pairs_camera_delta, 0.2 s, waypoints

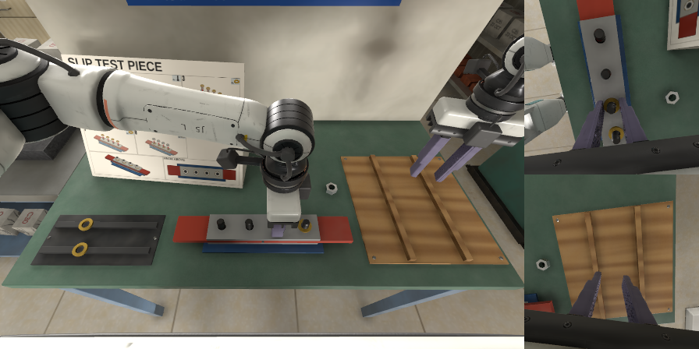R 365 -5 501, 0 61 79, 96 21 -16, 40. L 32 104 484, 0 61 79, 1 -79 61, 29. Base. Head 0 53. Camera 1309, 0 -61 -80

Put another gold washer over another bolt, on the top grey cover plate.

R: position x=+1 y=+0 z=+0 rotation rx=+0.1 ry=+0.1 rz=+0.3 | L: position x=+0 y=-1 z=-1 rotation rx=+0.0 ry=+0.2 rz=+0.1 grip=+11 | head pan=+0.2 tilt=+0.0
